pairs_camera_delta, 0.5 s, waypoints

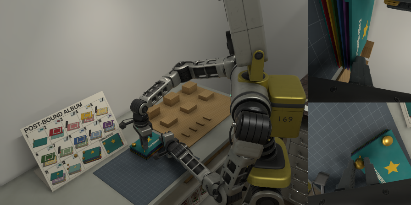R -45 198 1431, 9 85 51, -44 -43 79, 20. L 36 175 1510, -35 -19 92, -19 -95 -26, 0. Base. Camera 973, -8 -85 -51

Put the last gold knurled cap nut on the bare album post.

R: position x=+0 y=+18 z=+12 rotation rx=+0.0 ry=+0.0 rz=+0.1 grip=-9 | L: position x=+0 y=+3 z=+1 rotation rx=-0.5 ry=+0.2 rz=-0.1 | base forward=+0 left=+0 turn_left=+0.0
